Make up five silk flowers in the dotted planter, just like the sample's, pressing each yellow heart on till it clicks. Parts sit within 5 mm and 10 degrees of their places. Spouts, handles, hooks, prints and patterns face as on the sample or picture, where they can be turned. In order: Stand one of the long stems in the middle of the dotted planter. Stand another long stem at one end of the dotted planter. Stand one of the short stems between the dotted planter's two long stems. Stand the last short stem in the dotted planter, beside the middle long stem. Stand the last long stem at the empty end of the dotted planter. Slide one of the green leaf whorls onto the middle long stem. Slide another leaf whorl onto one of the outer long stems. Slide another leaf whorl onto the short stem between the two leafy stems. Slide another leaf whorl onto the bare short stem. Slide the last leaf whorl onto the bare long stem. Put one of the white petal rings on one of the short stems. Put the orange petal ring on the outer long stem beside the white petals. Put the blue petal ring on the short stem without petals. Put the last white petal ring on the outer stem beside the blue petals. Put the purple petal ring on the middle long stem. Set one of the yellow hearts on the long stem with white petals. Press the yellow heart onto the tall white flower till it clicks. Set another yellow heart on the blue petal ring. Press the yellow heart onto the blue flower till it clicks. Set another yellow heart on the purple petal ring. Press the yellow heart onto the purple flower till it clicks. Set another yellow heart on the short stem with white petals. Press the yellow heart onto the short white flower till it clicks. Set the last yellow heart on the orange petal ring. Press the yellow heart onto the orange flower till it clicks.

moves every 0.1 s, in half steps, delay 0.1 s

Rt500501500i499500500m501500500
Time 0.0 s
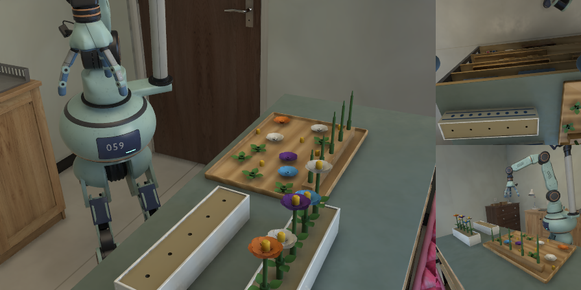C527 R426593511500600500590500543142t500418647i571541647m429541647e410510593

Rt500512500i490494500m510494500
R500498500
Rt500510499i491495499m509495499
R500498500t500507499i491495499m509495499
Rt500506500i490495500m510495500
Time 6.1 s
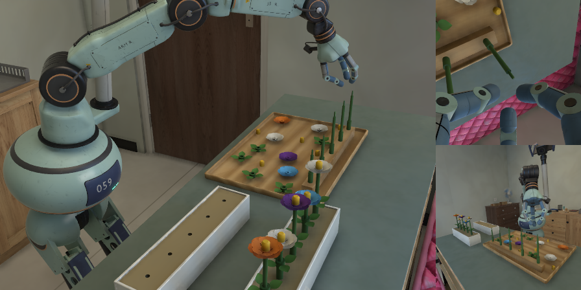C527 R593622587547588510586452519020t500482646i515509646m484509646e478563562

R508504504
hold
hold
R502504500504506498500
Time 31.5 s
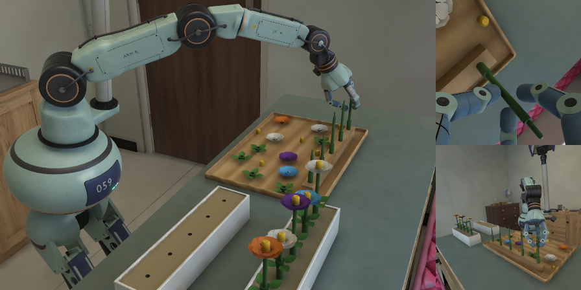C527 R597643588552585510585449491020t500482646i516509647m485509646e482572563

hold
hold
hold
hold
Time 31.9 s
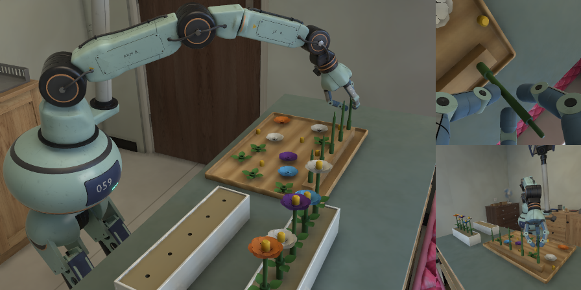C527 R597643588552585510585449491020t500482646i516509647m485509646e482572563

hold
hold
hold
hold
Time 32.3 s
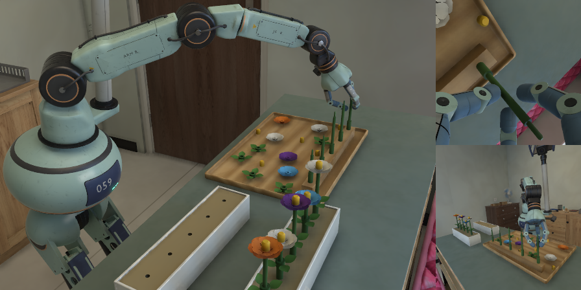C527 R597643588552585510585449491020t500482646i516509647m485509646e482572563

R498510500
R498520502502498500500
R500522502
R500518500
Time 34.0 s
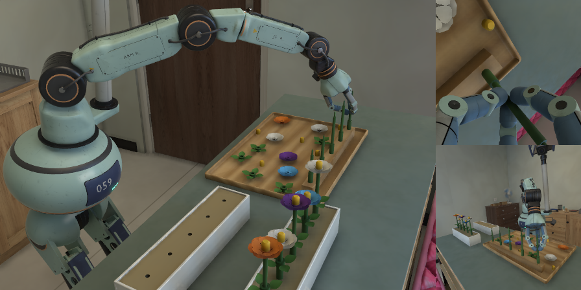C527 R597648588552585511585449491006t500490647i509505646m490506647e482574563

Rm506497497
hold
R500494500
R500486500
R500478500
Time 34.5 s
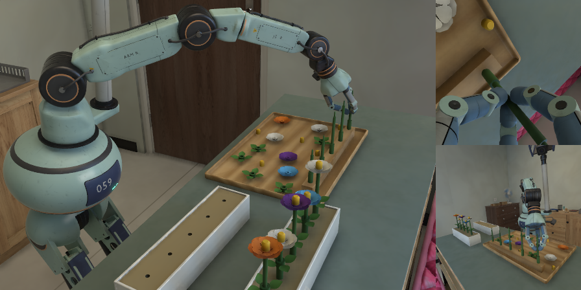C527 R597647588552585511585449491006t500490647i510505647m490506647e482574563

R500478500
R500486500
hold
hold
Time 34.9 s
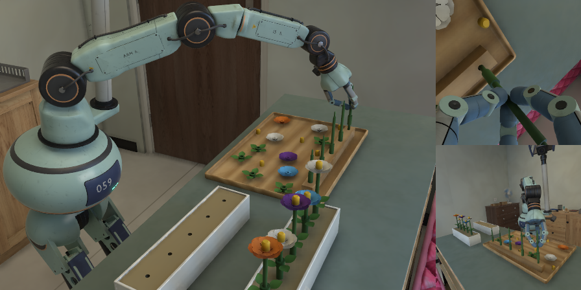C527 R597644588552585511585449491006t500490647i510505647m490506647e482572563

hold
R500472500
R496446498
R472436492
R446444485
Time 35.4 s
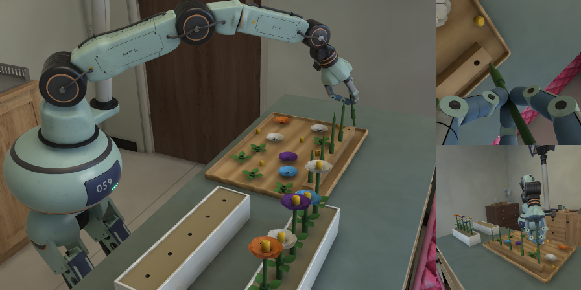C527 R597638588552585511585449491005t500491646i509505646m490506647e481569563

R426458463
R417476439
R419486425
R421490421
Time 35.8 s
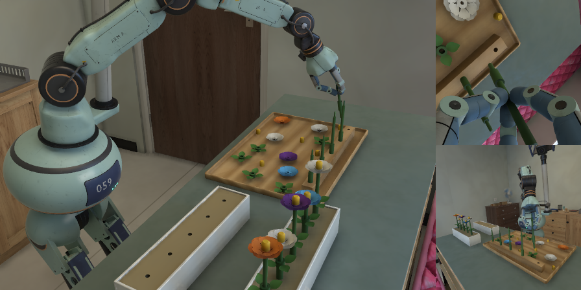C527 R582628580553584511585448491005t500491646i509505646m490506647e469546556

R423494421
R425494419
R427496419
R429496417498500502500
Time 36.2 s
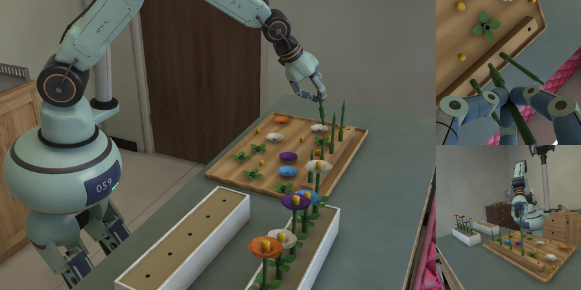C527 R565626563553584511585448491005t500491646i509505646m490506647e457532547

R429496415
R429496415t500503499m507498497
R429498415
R431498415
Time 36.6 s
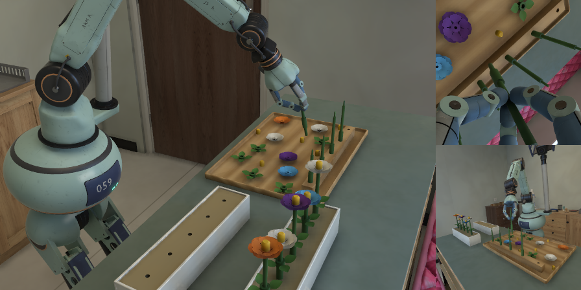C527 R550625544552584511585448491005t500491646i509505646m490506647e445523539

R433498415
R433500415
R431500413
R433500413
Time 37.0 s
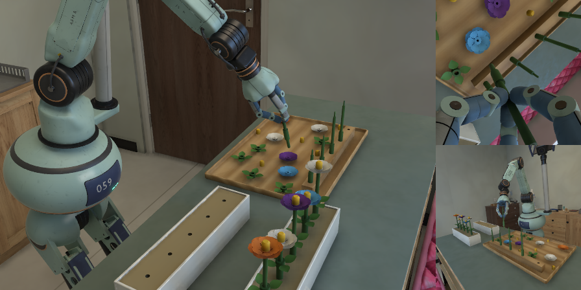C527 R534625525552585511585448491005t500491647i509505647m491506647e435518534

R431500411
R431502411498500502500i495499498
R433502413
R435502413
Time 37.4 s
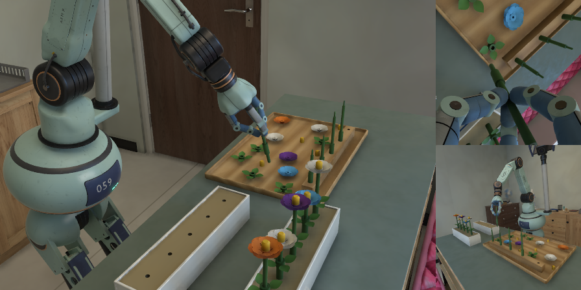C527 R521625508552585511585449491005t500491647i510505647m491506647e428516530

R435502413
R433504411
R433504411
R435504411
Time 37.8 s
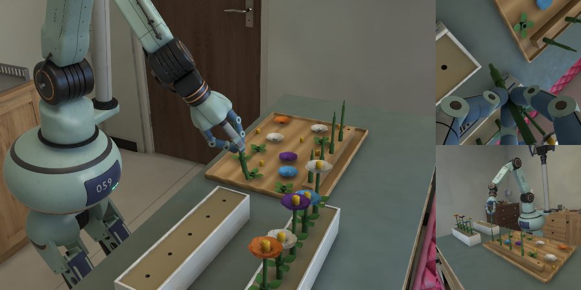C527 R507625489552585511585449491005t500491647i509505647m491506647e424515525

R435506413
R435506411498500502500
R435508411
R439510415
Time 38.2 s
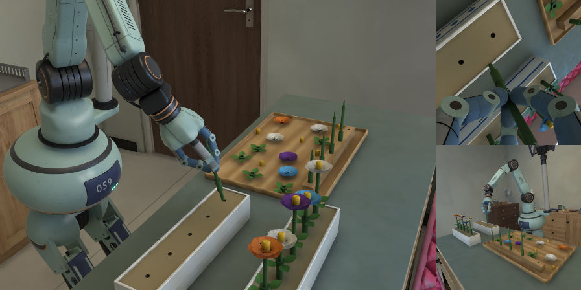C527 R491626467552585511586449491005t500491647i509505647m491506647e422517517

R451514433
R465514452
R482510474
hold
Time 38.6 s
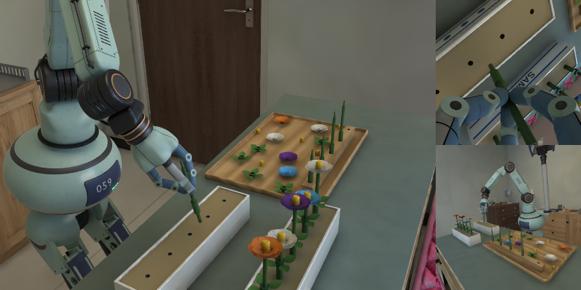C527 R480629452551585511586449492005t500491647i509505647m491506647e421521508

hold
hold
hold
R502500502498500508500
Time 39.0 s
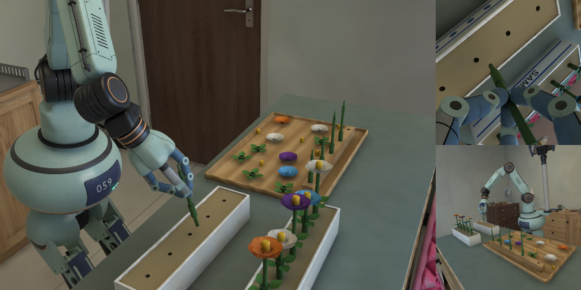C527 R479629451551585510586449492005t500491647i509505647m491506647e421521507

R502502502496500514500
R502502500496500516500
R502502500496500518500
R502502500496500518500
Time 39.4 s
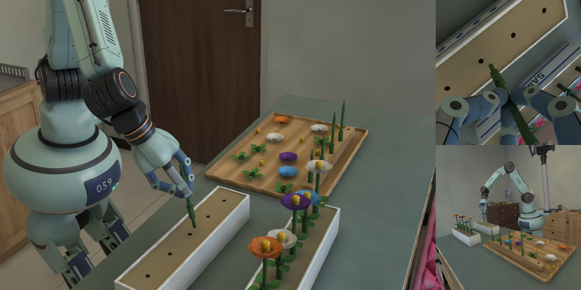C527 R479630451544589509590457493005t500491647i509505647m491506647e422521508

R502504502496502516500
R502510500
R502512500498500504500
R500510500
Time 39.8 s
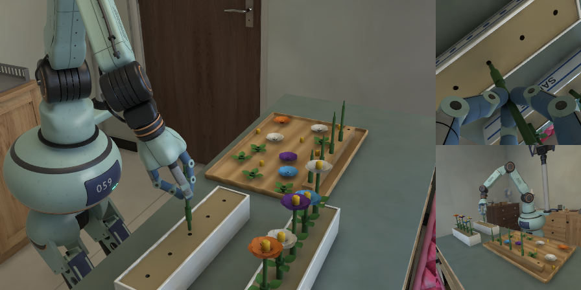C527 R479631451534594506594466493005t500491647i509505647m491506647e424521509

hold
hold
hold
hold
R502504500
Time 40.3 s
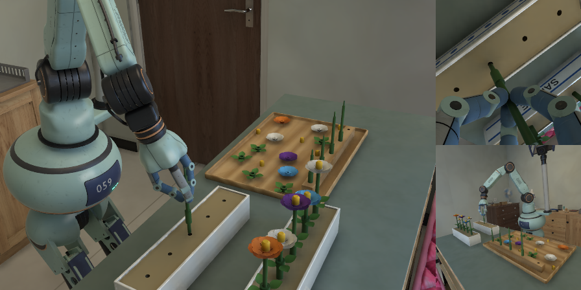C527 R479632451533594506594467493005t500491647i509505647m491506647e424521509

R502512500
R500518500
R500526500
R500528500
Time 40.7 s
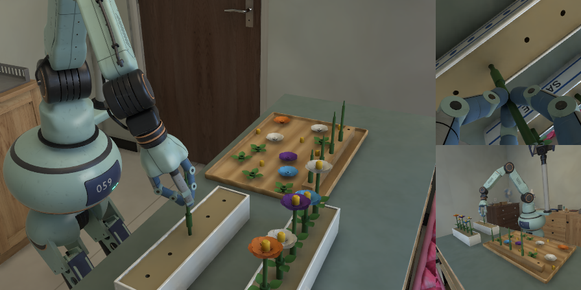C527 R479635451533594506594467493005t500491647i509506647m491506647e425522508

R500526500
R500520500
hold
R500502500
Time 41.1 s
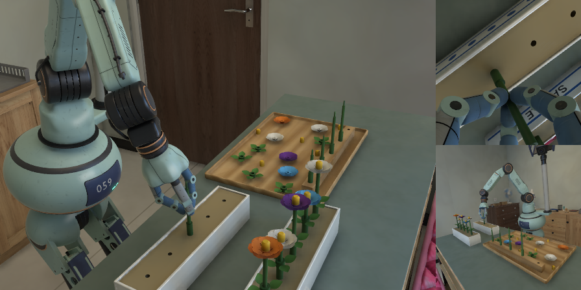C527 R479640451533594506594467493005t500491647i509506647m491506647e427524505

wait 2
R500502500t500501499i496499498m505497497
Ri499500500m502499499
Rt500499500i501500500m499501500
R500496500t500497500i503502500m497502500
R500474500t500494500i504502500m496503500
R500446500t500492500i506504500m494503500
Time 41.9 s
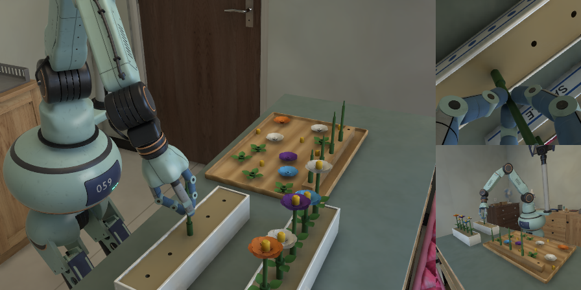C527 R479640451533594506594467493008t500490646i511506647m489507647e427524505

R500422500i504502500m496502500
R504406504m498500500
R522410522
R543426543
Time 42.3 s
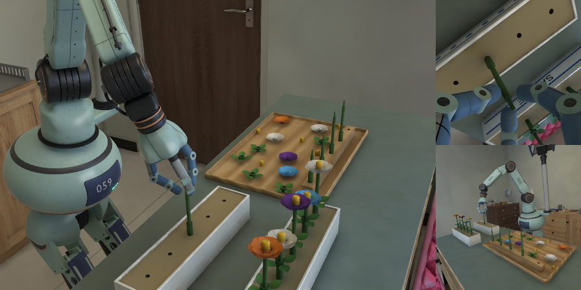C527 R480624451534594506594467493020t500482646i516509647m485510647e423519512

R559446559500498502500
R569464567498498504500
R573478573498498504500
R575486575500498502500
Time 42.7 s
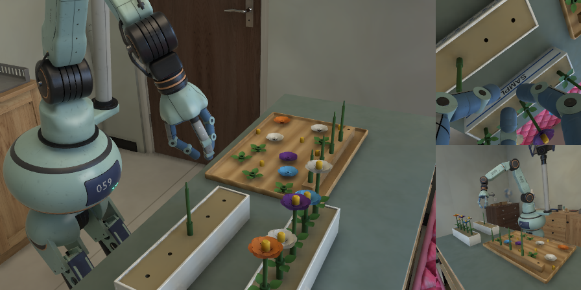C527 R491612463532595505595469494020t500482646i516509647m485509647e422516521

R575492573500498502500
R575496573500498504500
R575500575500498504500
R575504575498498502500
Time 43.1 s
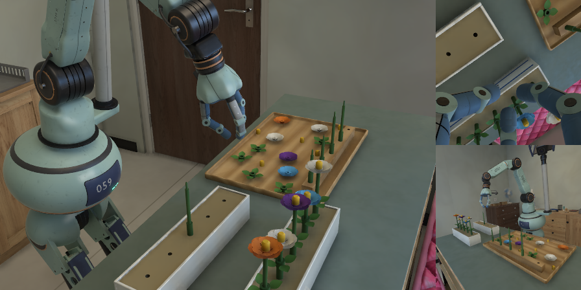C527 R508609480529596504596471496020t500482646i516509647m485509647e426516526

R575506575498498502500
R573506575500498502500
R575508575500498502500
R575510573500498504500
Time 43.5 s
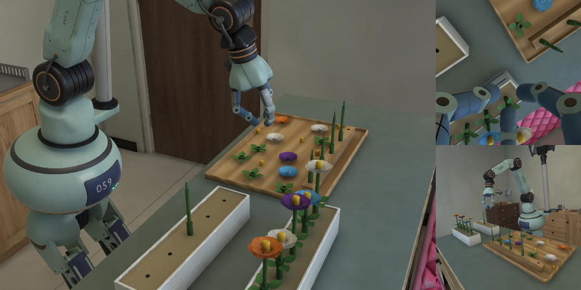C527 R524611496526596503596474497020t500482646i516509647m485509647e434519528

R575512575
R573514573498500502500
R571514573498498502500
R573516573498498502500
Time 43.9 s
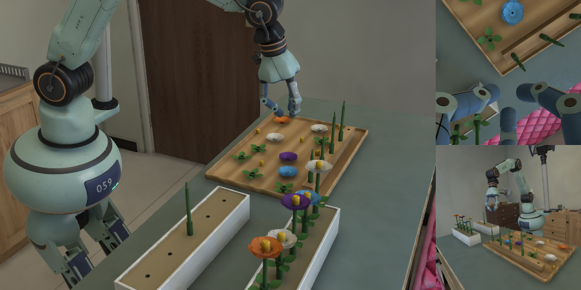C527 R538613511524597503597476498020t500482646i516509647m485509647e446525531

R573518573500498504500
R575518573500498502500
R575520573498498502500
R571522573498498502500
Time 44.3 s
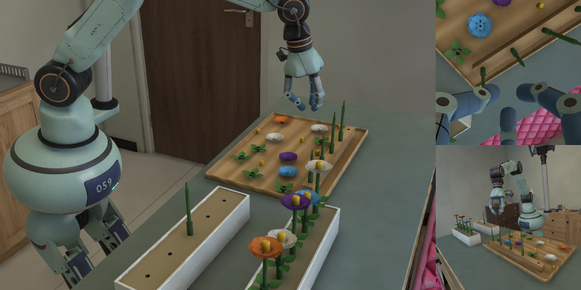C527 R556617529520598502598480500020t500482646i516509647m485509647e459535536

R571524573500498502500
R567526567500500502500
R553528551
R538524537
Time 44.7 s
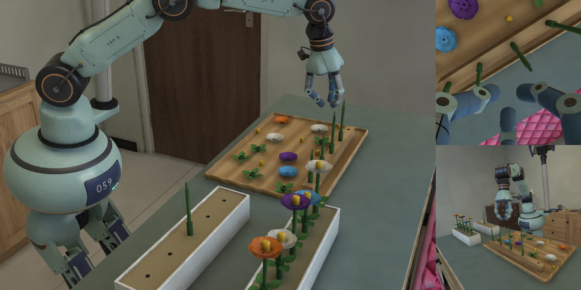C527 R571622545517598501598482501020t500482646i516509647m485509647e474552544

R520512520
R506504506500498500500
hold
hold
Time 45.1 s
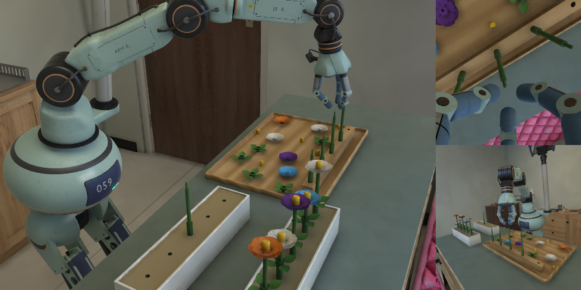C527 R577625550517598501598483501020t500482646i516509647m485509647e479561547

R500510500500500502500
R498522500500500506500
R500544500
R500562500
